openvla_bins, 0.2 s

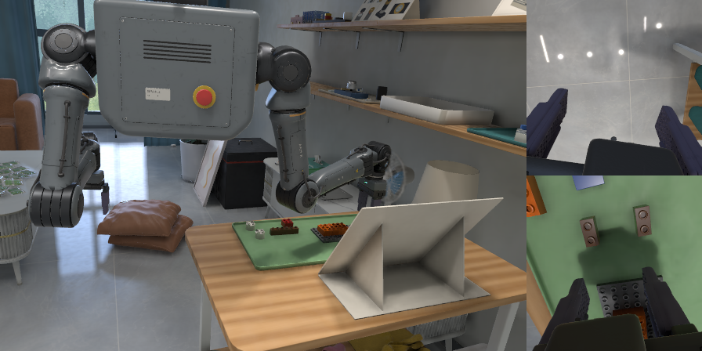R 358 123 1372, -8 95 31, 35 32 -88, 58. L -544 104 1240, -7 95 31, 99 4 12, 94. Base. Camera 591, 8 -95 -31

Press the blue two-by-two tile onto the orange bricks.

160 129 143 128 126 128 156 128 128 128 128 128 128 255 128 128 128
